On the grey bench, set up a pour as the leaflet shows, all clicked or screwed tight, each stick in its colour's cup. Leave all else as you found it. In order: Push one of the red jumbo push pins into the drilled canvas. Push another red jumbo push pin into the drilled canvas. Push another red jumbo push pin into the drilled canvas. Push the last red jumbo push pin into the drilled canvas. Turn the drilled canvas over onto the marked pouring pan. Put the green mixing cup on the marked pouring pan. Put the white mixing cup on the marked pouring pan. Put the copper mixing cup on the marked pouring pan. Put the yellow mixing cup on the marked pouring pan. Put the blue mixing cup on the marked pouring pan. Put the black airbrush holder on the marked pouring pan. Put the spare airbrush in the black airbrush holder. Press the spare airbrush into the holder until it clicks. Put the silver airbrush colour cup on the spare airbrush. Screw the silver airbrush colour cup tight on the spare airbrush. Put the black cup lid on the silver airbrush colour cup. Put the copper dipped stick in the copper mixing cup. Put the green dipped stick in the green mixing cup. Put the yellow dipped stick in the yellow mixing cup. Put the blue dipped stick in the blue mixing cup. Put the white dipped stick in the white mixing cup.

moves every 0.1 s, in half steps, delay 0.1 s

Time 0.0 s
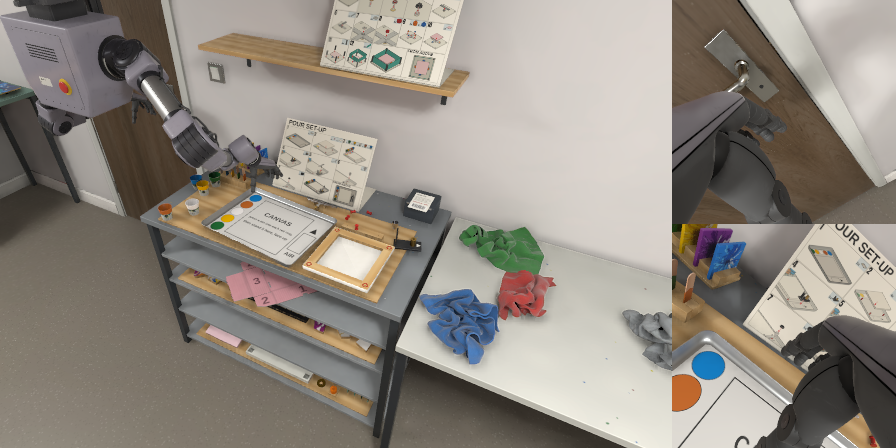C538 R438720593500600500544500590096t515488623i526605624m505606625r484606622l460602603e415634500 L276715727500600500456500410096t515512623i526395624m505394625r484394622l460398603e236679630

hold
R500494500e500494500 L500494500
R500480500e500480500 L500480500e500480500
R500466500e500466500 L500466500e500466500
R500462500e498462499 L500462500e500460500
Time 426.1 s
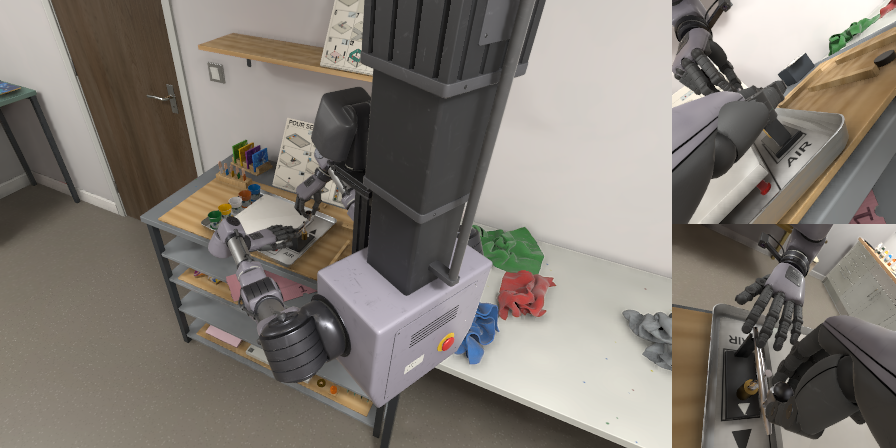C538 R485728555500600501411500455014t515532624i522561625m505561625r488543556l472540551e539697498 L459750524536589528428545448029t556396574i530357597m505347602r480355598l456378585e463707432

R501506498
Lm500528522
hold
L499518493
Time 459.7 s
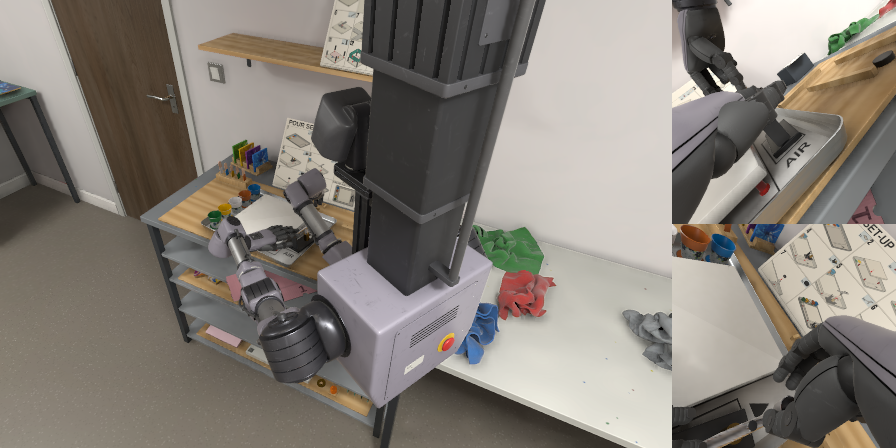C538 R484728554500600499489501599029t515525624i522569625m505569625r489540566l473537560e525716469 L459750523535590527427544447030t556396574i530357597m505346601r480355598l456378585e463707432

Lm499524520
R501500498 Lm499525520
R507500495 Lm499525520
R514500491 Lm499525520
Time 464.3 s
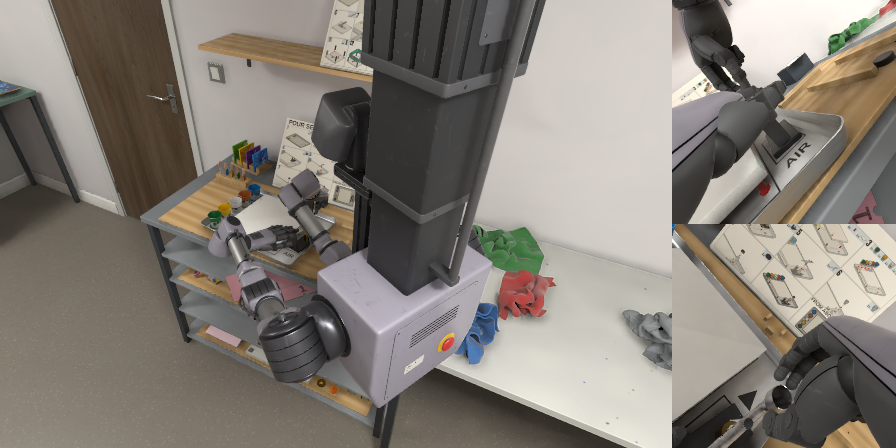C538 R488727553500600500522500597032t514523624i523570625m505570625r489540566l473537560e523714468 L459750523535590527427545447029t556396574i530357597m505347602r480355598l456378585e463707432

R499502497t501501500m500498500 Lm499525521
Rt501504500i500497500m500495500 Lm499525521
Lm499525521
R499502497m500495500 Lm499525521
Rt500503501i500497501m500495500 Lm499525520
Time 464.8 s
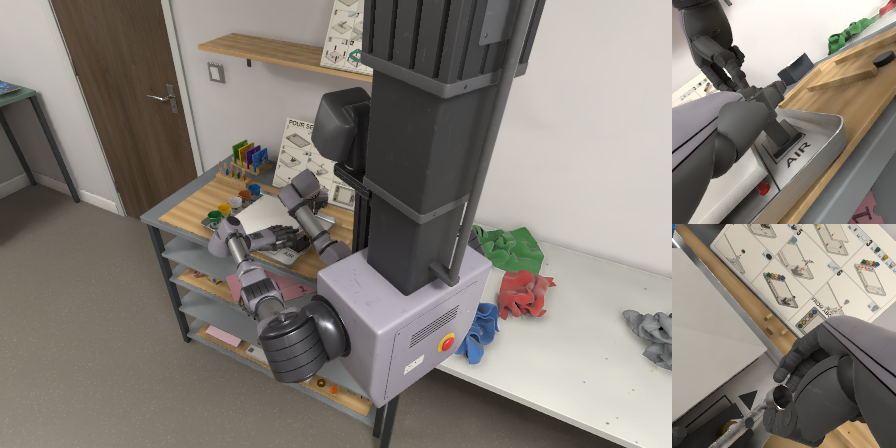C538 R487727553500600500522500597024t515527624i522567625m505565625r489540566l473537560e523714468 L459750523535590527427545447030t556396574i530357597m505346602r480355598l456378585e463707432

Rm500495500 Lm499524520
Rt500503500i500496500m500495500 Lm499524520
Rt500505500i499494500m500500499 Lm499525520
R501502498500504500500t500503500i499494500m500501500 Lm499524519
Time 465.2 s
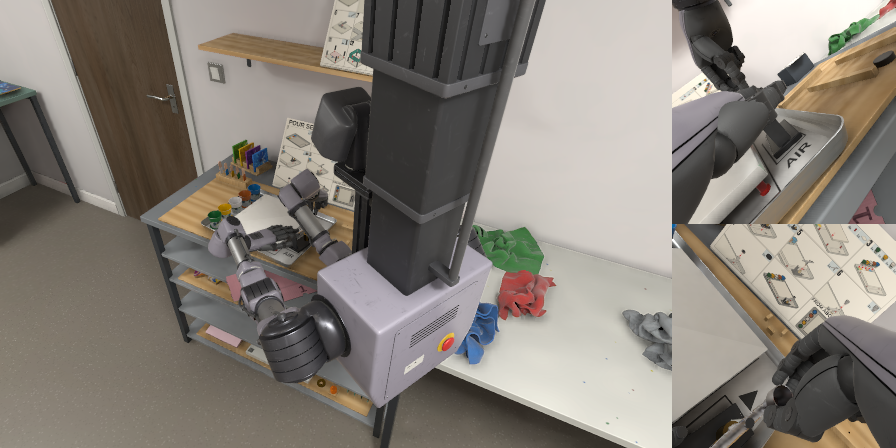C538 R487728553500600500522500597018t515529625i522563625m505561626r489540566l473537560e523714468 L459750523535589527428545448029t556396574i530357597m505347602r480355598l456378585e463707432

R501502498500514500500t499500500i500495500 Lm499524519
R501500498500526500500t500504499i500498499m500498499 Lm499525519
R501502498500530500500t502521493i499491496m500491496r500500498l500501498 Lm499525519
R501502498500532500500t504535485i499484493m500484492r500500497l500500497 Lm499524520
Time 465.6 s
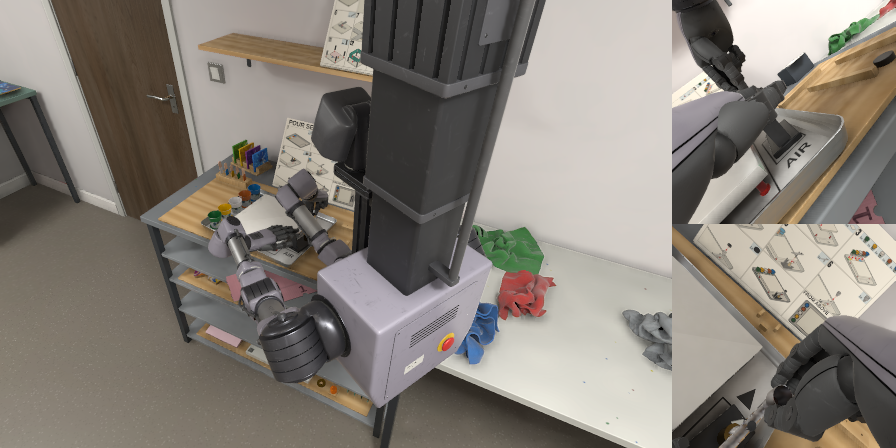C538 R487728553500600500537500593015t515530625i522560625m505562625r489540566l473537559e522712469 L459750523535589527427545448029t556396574i530357597m505347602r480355598l456378585e463707432

R501500498500530500500t506541479i498480491m500481490 Lm499525520
R501498498501528498500t506537483i499483493m500483492r500500497l500500498 Lm499525520
R503498499501516498500t507538481i498481492m500482491r500500497l500500498 Lm499525520
Rt508539480m500481491l500500498 Lm499525520
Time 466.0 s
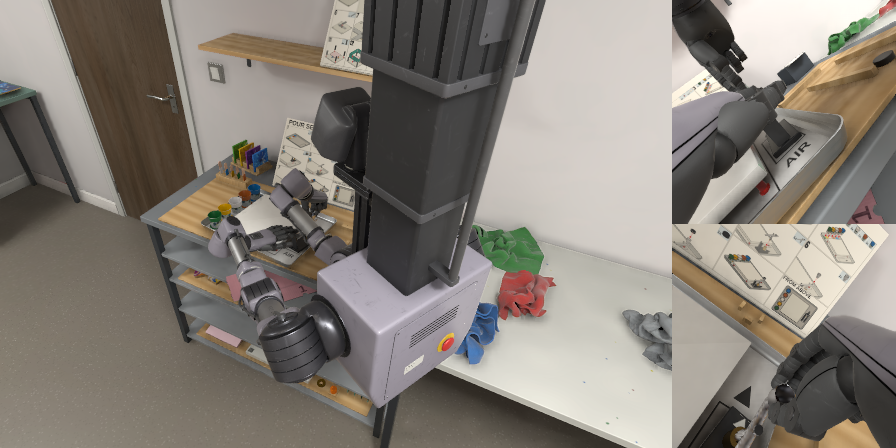C538 R487728553500600500552500585013t512533624i522559625m505561625r489540562l473537556e520709471 L459750523535590527427544447030t556396574i530357597m505346601r480355598l456378585e463707432

Rt509539480m500481490r500500497l500500498 Lm499525520
Rl500501498 Lm499525521
R503498499500506500500t510539480r500501497l500501498 Lm499525521
R503498499500518500500 Lm499525521
R504498500500524500500r500501498l500501498 Lm499525521
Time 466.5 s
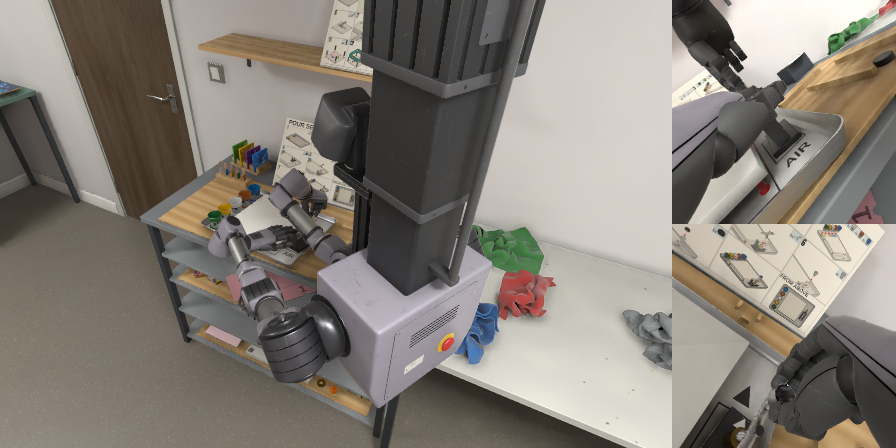C538 R487728553500600500554500584012t512533624i522559625m505561625r489540559l473538553e520708471 L459750523535590527427544447030t556396574i530357597m505346601r480355598l456378585e463707432

R504498500500518500500 Lm499526521
Lm499526521
Rt512539479r500501499l500501499 Lm499526521
Lm499526521
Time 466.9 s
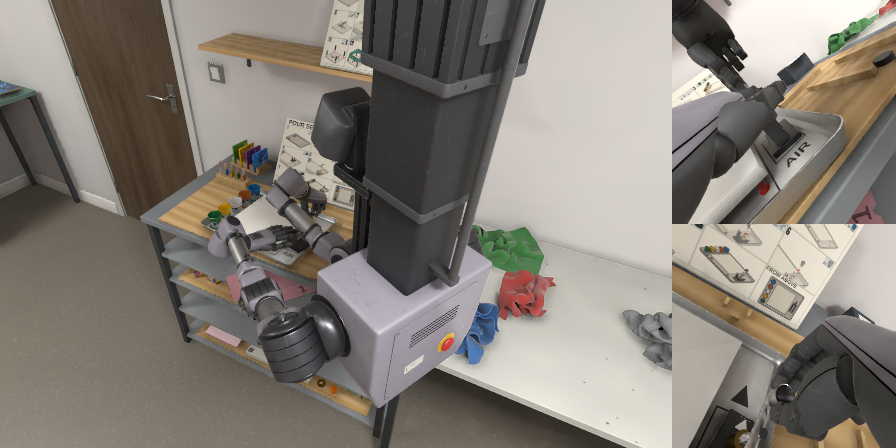C538 R487728553500600501563500578012t511533624i521558625m505561625r488541557l472539552e519706472 L459750523535590527427544447030t556396574i530357597m505346602r480355598l456378585e463707432

R503498499498504499500 Lm499526521
R504498500498516499500t513539479r500501500 Lm499526521
R504498500500524500500 Lm499526521
R504498500500518500500 Lm499526520
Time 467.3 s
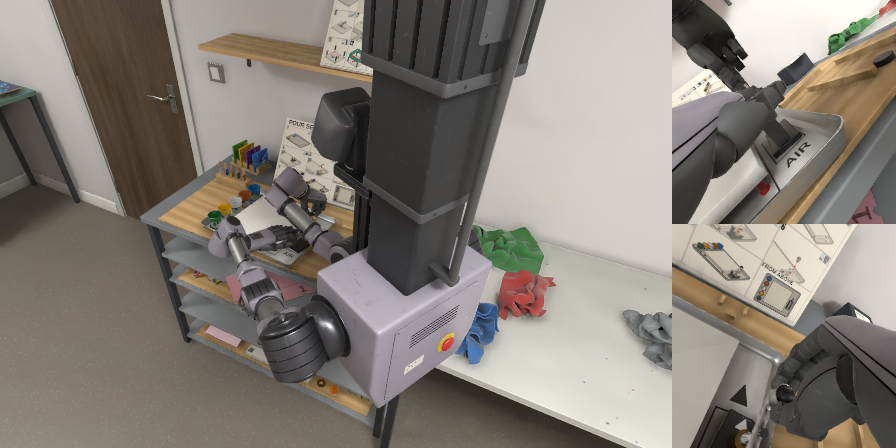C538 R487728553500600500569500572012t510533624i521558625m505561625r488543556l472540551e518703474 L459750523535590527427544447030t556396574i530357597m505346602r480355598l456378585e463707432

R504498500500510500500t515540479m500480490 Lm499526520
Lm499526520
R503498499 Lm499526520
Rt516536482i499485494m500483492 Lm499525520
Rt516529488i499489496m500487494r500500499 Lm499525520
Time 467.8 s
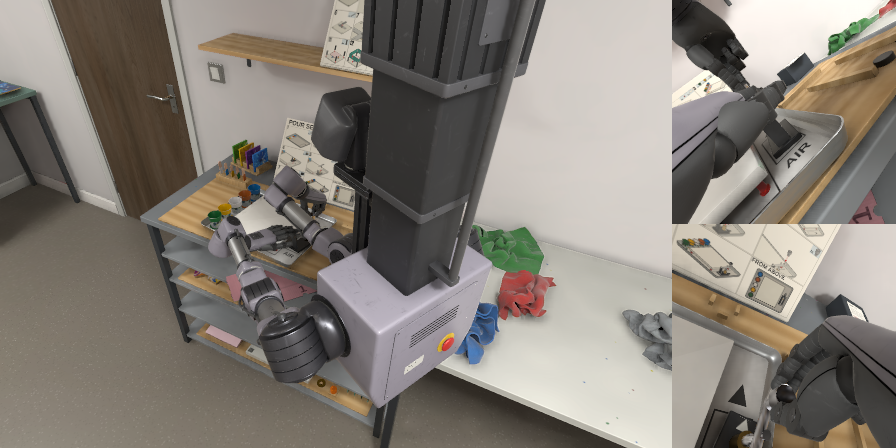C538 R487728553500600500572500570012t510533624i521558624m505561625r488543556l472540551e518703474 L459750523535590527427544448029t556396574i530357597m505347602r480355598l456378585e463707432

Rt516523491i499492497m500490495 Lm499525520
Rt507516494i499495498m500492496 Lm499525520
Rt491503499i500498499m500495498 Lm499525520
Rt490494503i500501500m500497499 Lm499525520
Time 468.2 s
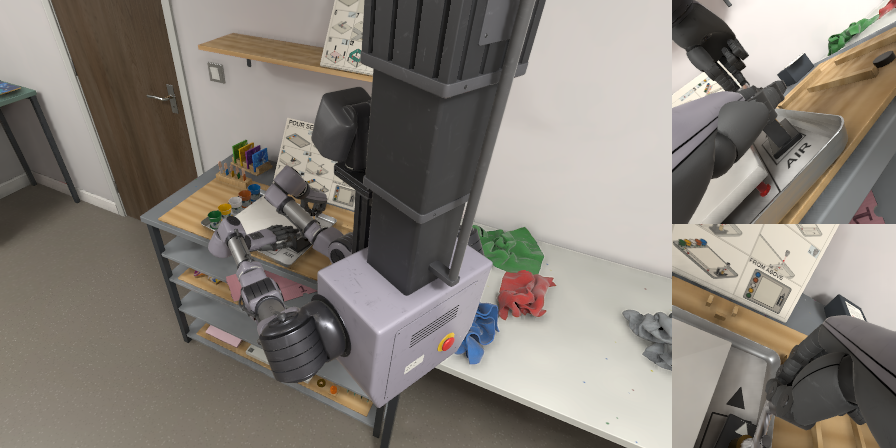C538 R488728554500600500572499569000t526549618i521555624m505559624r488543555l472540551e518702475 L459750523535589528427545448029t556396574i530357597m505347602r480355598l456378585e463707432

Rt491494503i500499500 Lm499525520
Rt492493503i500499500m500497499 L499516493m499525520
L501506494m499525520
Rt493493503r500500501 L500492496m499524520
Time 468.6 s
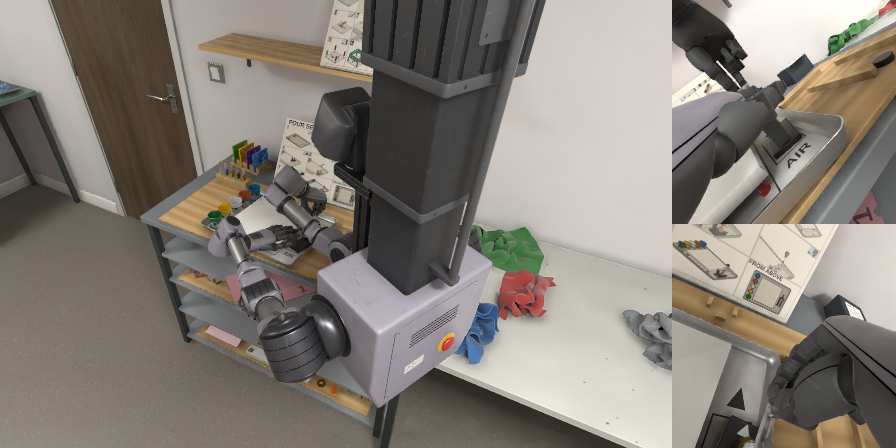C538 R488727554500600501573499569000t521547620i521557625m505559624r488543555l472540551e518702475 L459750523535589527427545448029t556396574i530357597m505348604r480355598l456378585e463707432

Rm500497500 L499478497m499523519
R497504494500496500500 L499472497m499521516
R494504495498492499500 L502468496m499514510
R493504496498488499500 L504472497m499506503
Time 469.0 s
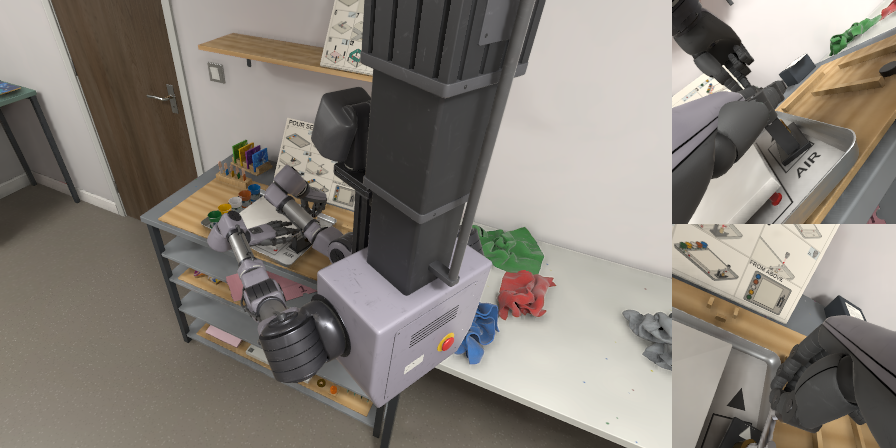C538 R488727554500600501572499570000t518544621i521556624m505558625r488543556l472540551e518702475 L459745523534591525427542446020t556396574i530357597m505365619r480355598l456378585e464708432

R490502502499488502500i500499500l500500501 L500482500m499498499
R490502502499488502500i500499500r500500501 Lm500484488
R490500502500488500500 L500498500m500482486
R490500502500488500500 Lm500484485
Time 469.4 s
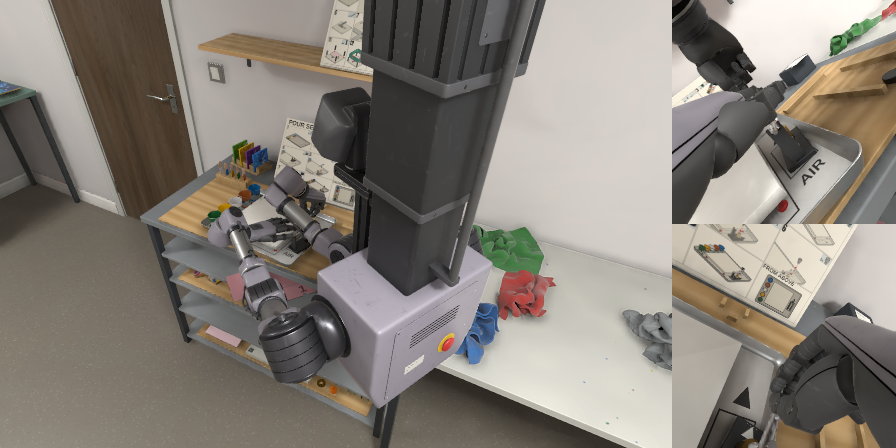C538 R486728554500600500565500576000t517542622i521555624m505558625r488543556l472540552e518703474 L459742523533591524427541445023t556396574i530357597m505359614r480355598l456378585e465707432

R490500502500488500500t499498501r500499501l500499501 Lm500492492
R492500503500488500500t499499501r500499501 Lm500495495
Rt500501500m500498499
Ri500499500m500498499
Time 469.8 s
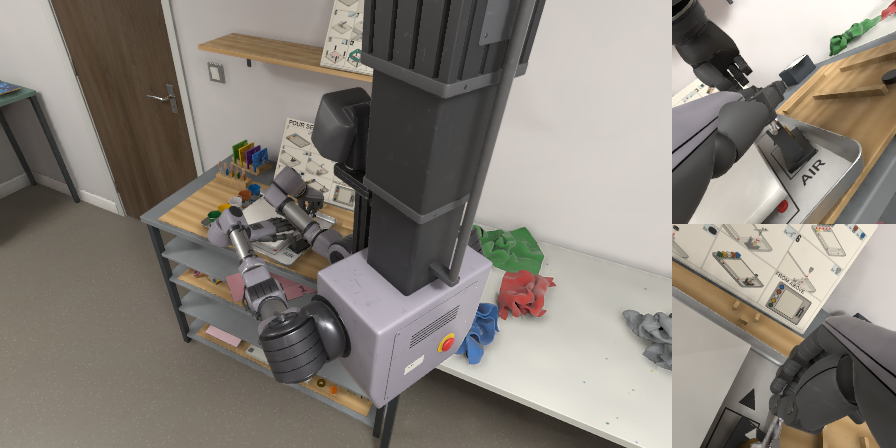C538 R484727555500600500559500581000t515540623i521555624m505556624r488542558l473539553e518703474 L459741523533591524427540445029t555396574i530357597m505346602r480355598l456378585e465707433

R500502500
R500500500l500501499 Lm500500499
Rt500501500i500499500 Lm500499499
Rr500500499 Lm500500499
hold
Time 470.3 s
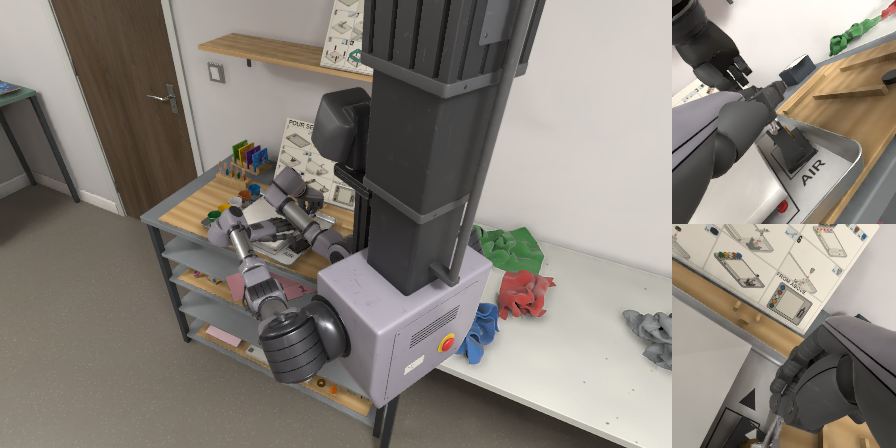C538 R484727555500600500559500581000t516541622i521554624m505556624r488542558l472540552e518703474 L459741523533591524427540445029t555396574i530357597m505346602r480355598l456378585e465707433

Ri500499500m500498500 Lm500501501
Rt500501500
Rt500502500
Rt500501500m500499500r500500501l500500501
Rt500494500i500505500m500505500r500499503l500499503
Rt500486501i501513501m500512501r500499505l500499504
